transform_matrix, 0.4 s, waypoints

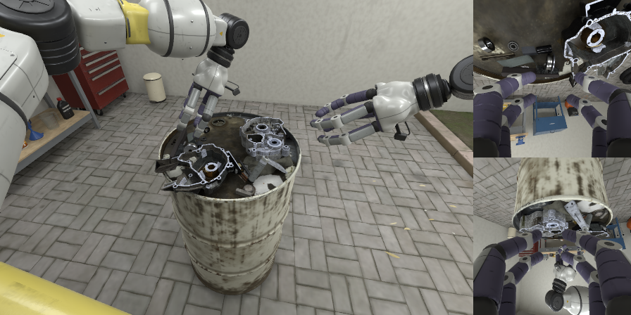R 802 -81 1066, 18 78 -60, -98 22 0, 45, tips 30 -35 234, 29 36 235, -29 35 235, -29 -35 234. L 756 385 1018, -35 39 -85, -89 -42 17, 88, tips 30 63 235, 29 -50 235, -29 -53 235, -29 49 235. Camera 152 24 1434, 73 22 -65, 28 -96 0
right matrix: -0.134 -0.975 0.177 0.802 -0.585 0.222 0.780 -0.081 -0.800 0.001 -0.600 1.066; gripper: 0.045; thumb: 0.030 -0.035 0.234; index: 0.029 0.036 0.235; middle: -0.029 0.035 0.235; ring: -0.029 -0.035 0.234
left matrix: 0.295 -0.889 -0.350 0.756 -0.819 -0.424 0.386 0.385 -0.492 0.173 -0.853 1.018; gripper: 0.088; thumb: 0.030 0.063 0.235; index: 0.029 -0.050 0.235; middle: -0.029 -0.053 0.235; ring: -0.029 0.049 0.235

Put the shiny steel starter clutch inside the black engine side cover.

right matrix: -0.138 -0.974 0.179 0.801 -0.584 0.226 0.780 -0.080 -0.800 0.003 -0.600 1.065; gripper: 0.046; thumb: 0.030 -0.035 0.235; ring: -0.029 -0.034 0.234
left matrix: 0.114 -0.918 -0.380 0.740 -0.855 -0.286 0.433 0.411 -0.506 0.276 -0.818 1.014; gripper: 0.051; thumb: 0.030 0.042 0.235; index: 0.029 -0.031 0.235; middle: -0.029 -0.033 0.235; ring: -0.029 0.031 0.235
